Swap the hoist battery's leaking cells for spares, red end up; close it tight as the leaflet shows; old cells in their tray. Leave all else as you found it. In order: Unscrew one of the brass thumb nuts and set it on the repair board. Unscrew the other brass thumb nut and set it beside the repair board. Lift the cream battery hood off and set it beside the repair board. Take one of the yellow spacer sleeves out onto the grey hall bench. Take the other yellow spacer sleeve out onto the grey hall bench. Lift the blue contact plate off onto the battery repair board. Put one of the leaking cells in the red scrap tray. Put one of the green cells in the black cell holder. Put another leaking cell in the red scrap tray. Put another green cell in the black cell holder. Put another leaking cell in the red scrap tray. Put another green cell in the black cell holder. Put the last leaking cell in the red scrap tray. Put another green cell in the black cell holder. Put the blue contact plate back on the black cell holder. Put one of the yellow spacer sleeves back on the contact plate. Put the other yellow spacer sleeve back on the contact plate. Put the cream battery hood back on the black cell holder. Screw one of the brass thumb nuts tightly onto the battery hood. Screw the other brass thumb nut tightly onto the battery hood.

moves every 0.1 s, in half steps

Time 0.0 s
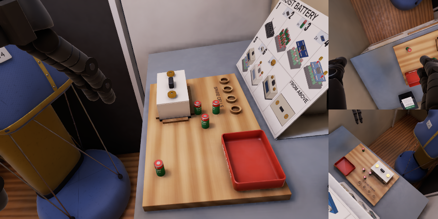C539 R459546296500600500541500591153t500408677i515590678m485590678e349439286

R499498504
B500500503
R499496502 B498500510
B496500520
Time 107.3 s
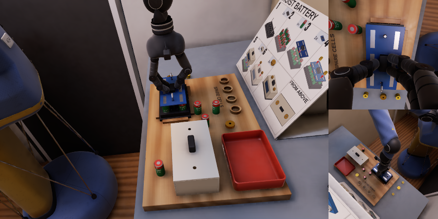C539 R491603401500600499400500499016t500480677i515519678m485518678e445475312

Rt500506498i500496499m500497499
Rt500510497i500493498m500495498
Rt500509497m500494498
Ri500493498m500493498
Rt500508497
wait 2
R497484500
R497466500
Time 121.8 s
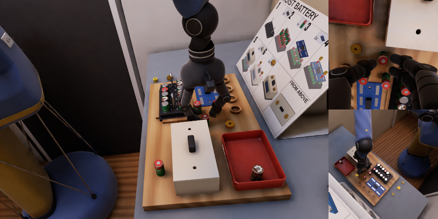C539 R513611370499600500400499494026t500475677i515523678m485523678e439478304

hold
hold
Rt500505500i500495500m500496500
Rt500506500m500495500
Rm500495500
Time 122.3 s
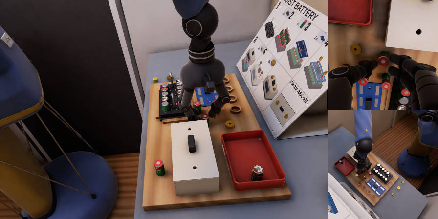C539 R513611370500600500400500494020t500478677i515520678m485521678e439478304

Rt500503499i500497499m500498499
Rt500505498i500495498m500497499
hold
Ri500495498m500497499
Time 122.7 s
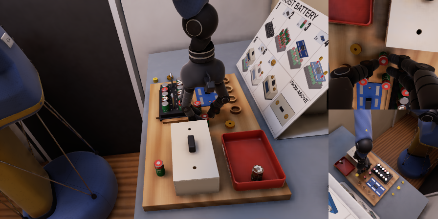C539 R513611370500600500400500494015t500481676i515519678m485517677e439478304

hold
Rm500499500
hold
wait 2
R497492500
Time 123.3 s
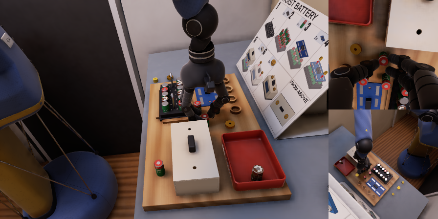C539 R513611370500600500400500494014t500481676i515519678m485516677e439478304

R497474500
R496454505
R484438521500498500500
R473432540500496500500
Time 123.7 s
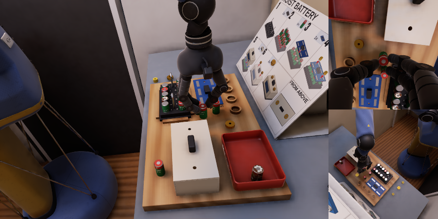C539 R511601373500600500400500493014t500481676i515519678m485516677e436474304

R460444561500494500500
R452460577500492500500
R448472584502492501500
R447472586502492501500
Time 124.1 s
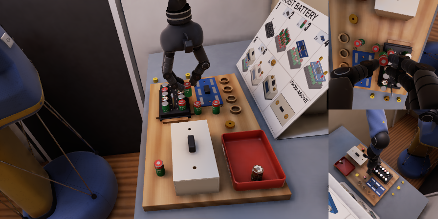C539 R501593390500600500401500488014t500481676i515519678m485516677e436467310

R445472585502492501500
R445472585502492501500
R445476585502492501500
R447480586502492501500
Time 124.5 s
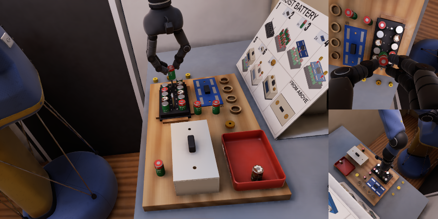C539 R490587409501600500402501482014t500481676i515519678m485516677e438459320

R452500577502492501500e524490545
R459524565502494501500e534506540
R476538537
R491536513
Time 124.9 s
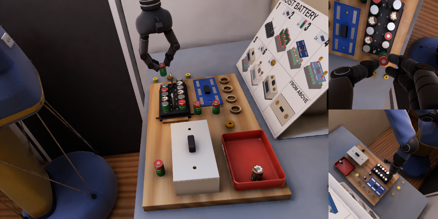C539 R484593420500600499402500478014t500481676i515519678m485516677e443457330

R496522502
hold
hold
hold
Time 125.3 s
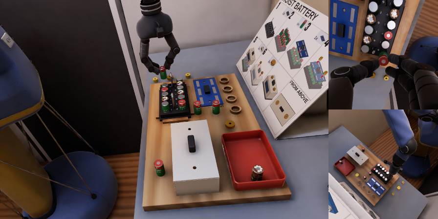C539 R483595420500600500402500478014t500481676i515519678m485516677e445458330

R497504500500498500500
R498514499
R498530499
R499544502
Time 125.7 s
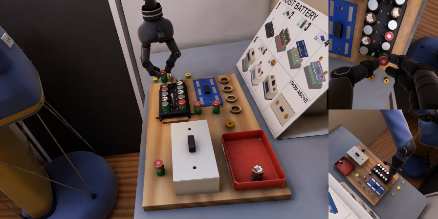C539 R484600420500600500403500478014t500481676i515519678m485516677e447460330

R496542502
R497528500
R497520500
R497518500
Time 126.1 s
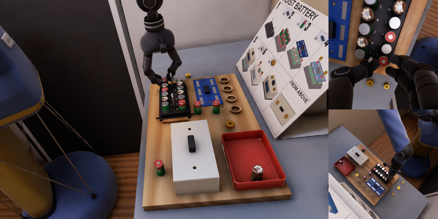C539 R484607420500600500403500478014t500481676i515519678m485516677e450463332

hold
R499502502
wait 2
Rt500503499i500496499
Rt500501500i500499500
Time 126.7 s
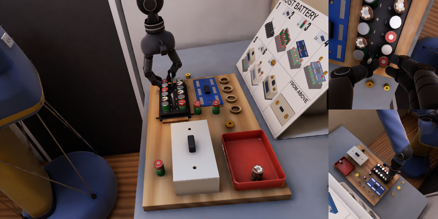C539 R484609420500600500403500478014t500481676i515519678m485516677e451464332

Rt500499500i500501500m500501500
Rt500498500i500502500m500503500
Rt500497500i500503500m500504500
hold
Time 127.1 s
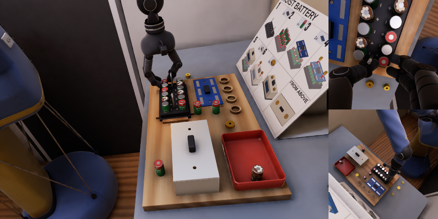C539 R484609420500600500403500478019t500478676i515521678m485519677e451464332

Rt500498500
Rm500502501
R496492502t500499500m500502501
R497478500t500499500m500502501
R497458500m500502500
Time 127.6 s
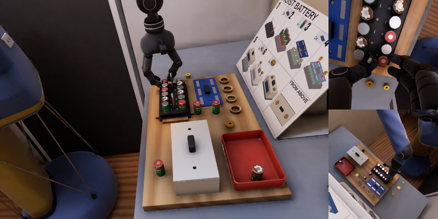C539 R484607420500600500403500478023t500477676i515522678m485521678e450463332

R496434502
R497422495m500501500
R500442457
R501470419
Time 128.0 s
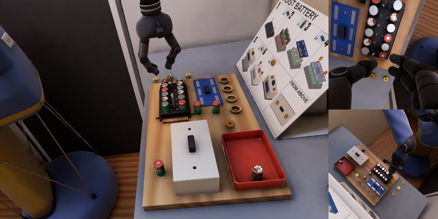C539 R484593416500600501403500478024t500476676i515523678m485522678e442459325

R500490399
R500498402e463542418
R499504428e476536442
R498506456e487522470
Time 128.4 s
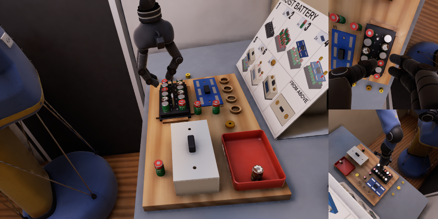C539 R484593397500600502403500477024t500476676i515523678m485522678e433467307

R497504479e495510490
Re501504498
hold
hold
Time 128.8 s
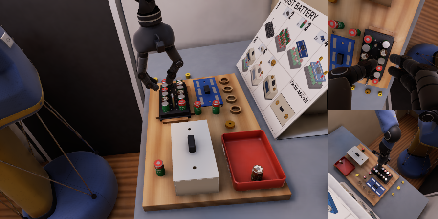C539 R484594394499600500403500478024t500476676i515523678m485522678e432467306

hold
hold
R497508500498502499500
R497522500
R499536502
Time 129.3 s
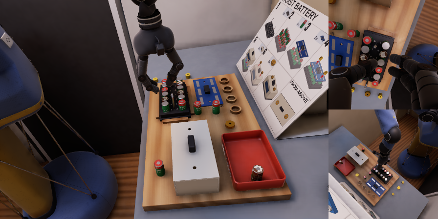C539 R484596394500600500402500478024t500476676i515523678m485522678e433468307

R499544502
R497542500
R496532499
R497522500500500500500
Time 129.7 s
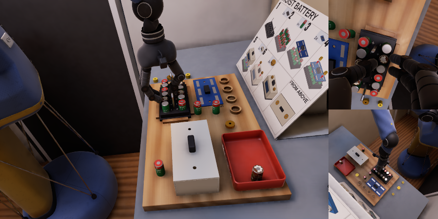C539 R484606394500600499402500478024t500476676i515523678m485522678e438472307

R497516500
R497508500
hold
hold
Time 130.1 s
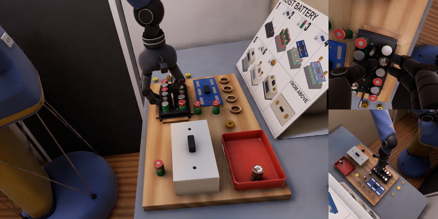C539 R484608393499600499402499478024t500476676i515523678m485522678e439473308

Rt500504500i500496500m500496500
R497498503t500502500i500498500m500499500
Rt500504499i500496499m500497499
Rt500501500i500499500m500499500
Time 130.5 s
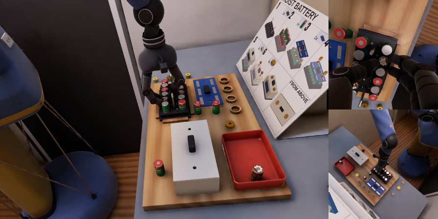C539 R484609394500600499402499478019t500479676i515520678m485520678e439473308

Rt500503499i500497499m500498499
Rt500504499i500496499m500497500
R497496500
Rm500498500
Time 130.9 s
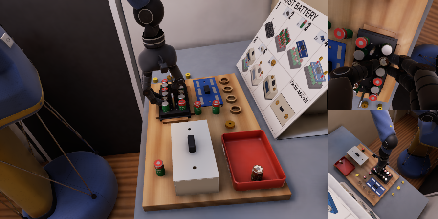C539 R484608394500600499402499478016t500481676i515519678m485517677e439473308

Rt500503499i500496499m500498500
Ri500495499
hold
Rt500504499
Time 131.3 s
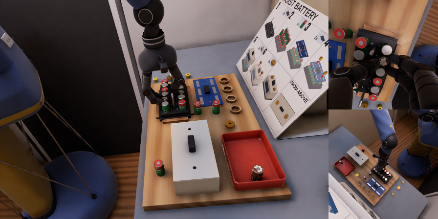C539 R484608394500600499402499478014t500481676i515519678m485516677e439473308

hold
R497494500
R497474500
R497448500
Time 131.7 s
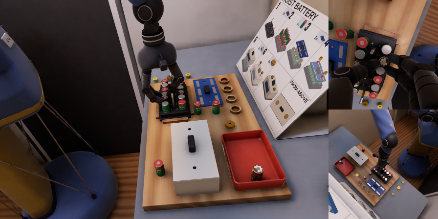C539 R484605393500600499402499478014t500481676i515519678m485516677e438472308

R497422503
R501410498
R519420475499504502500
R540444448499506502500i500494498m500499499
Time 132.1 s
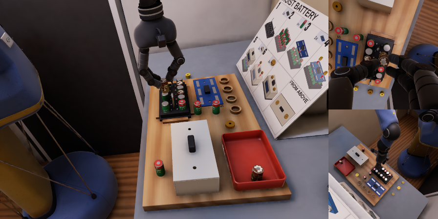C539 R487588390499600500402499480014t500481676i515519678m485516677e430465306

R555476431500506500500
R563498422498508499500
R564508418498508499500
R562508419497508500500
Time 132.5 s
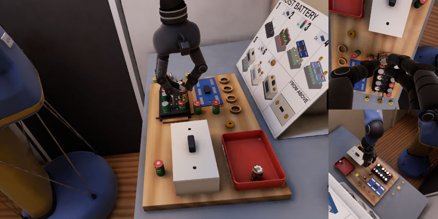C539 R501588372499600500401499485013t500481676i515519678m485515676e426469300

R562510419497508500500
R562510419497508497500
R564510418497508497500
R562510419498506499500
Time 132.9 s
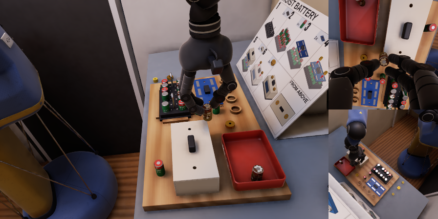C539 R515591355499600500400499491013t500481676i515519678m485515676e427472298

R564512418498506499500
R565514419497508497500
R563512422497508497500
R557510425498508496500
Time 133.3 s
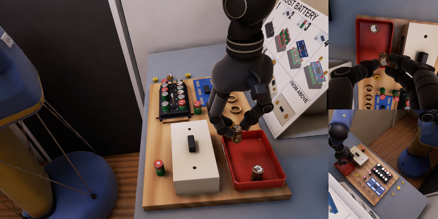C539 R529594337499600500400499496013t500481676i515519678m485515676e430475299

R545508439
R531506458497504497500
R516500479
hold
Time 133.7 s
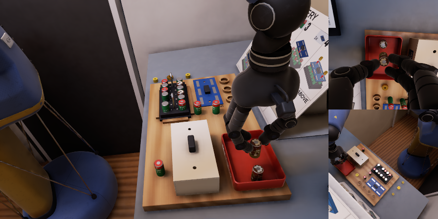C539 R535595329499600499400499499013t500481676i515519678m485515676e433476300

hold
hold
R497508503
R498520506
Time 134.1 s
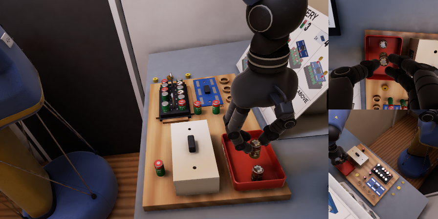C539 R535597329500600499400500499013t500481676i515519678m485515676e433477300

R499534504503498500500
R499542502
R497540500500500500500
R496532502
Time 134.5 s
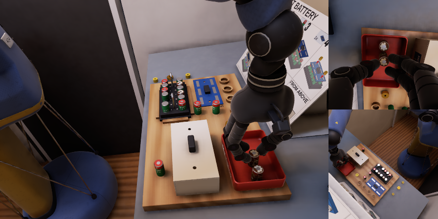C539 R535606330499600500400499498013t500481676i515519678m485515676e435481299

R496524502e511528494
R497516500t500502499i500495498
R497508500t500501500i500498500
Rt500499500i500501500m500501500
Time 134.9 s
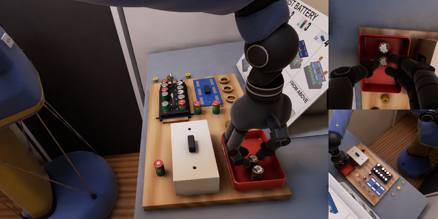C539 R535610330500600500400500498014t500481676i515519678m485515676e436485297

Rt500498500i500503500m500503500
Rt500497500i500504500m500504500
Rt500497500
hold
Rm500503501
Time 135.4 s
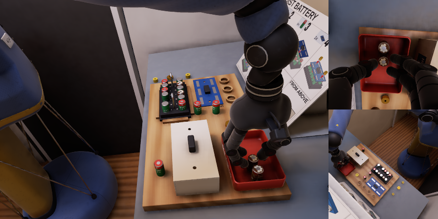C539 R535610330500600500400500498022t500477676i515523679m485518676e436485297

Rt500499500m500503501
Rt500499500m500504501
hold
Rt500499500i500500499
hold
R497492500m500501501
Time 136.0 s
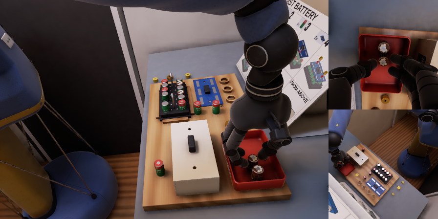C539 R535610330500600500400500498025t500476676i515523678m485522677e436485297

R496472505500502500500t500499500
R495454515500506500500
R488456550500522500500
R479474588500538500500
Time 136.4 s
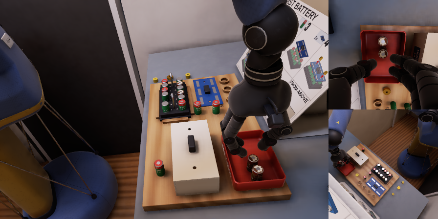C539 R534603335500600500400500506026t500475676i515523678m485523678e435482299

R475490611500546500500
R474496618500550500500
R474498618502552501500
R474498618503552500500
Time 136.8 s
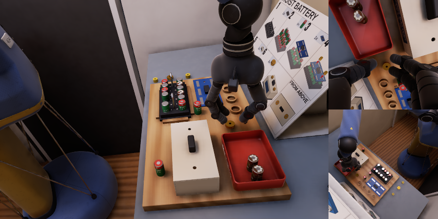C539 R530602359500600499409500542026t500475676i515523678m485523678e441481304

R474498612503548500500
R477496599503544500500
R483496575503534500500
R488498550502522501500
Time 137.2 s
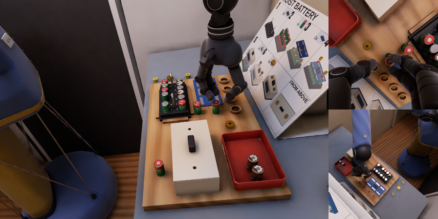C539 R525602380500600499428501569026t500475676i515523678m485523678e447479312

R493498526
R496496507503502500500
R497496500
hold
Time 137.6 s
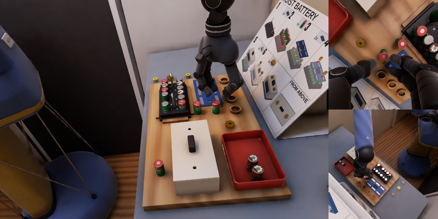C539 R525602384500600500431500572026t500475676i515523678m485523678e449479314

hold
R496508502
R496518502
R497524500
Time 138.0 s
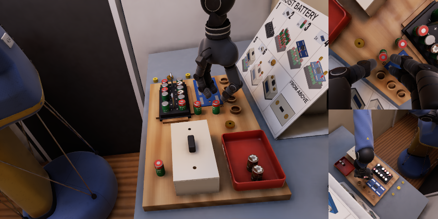C539 R525604384500600500431500572026t500475676i515523678m485523678e449480314

R499524502
R497522500
R497518500500500500500
hold
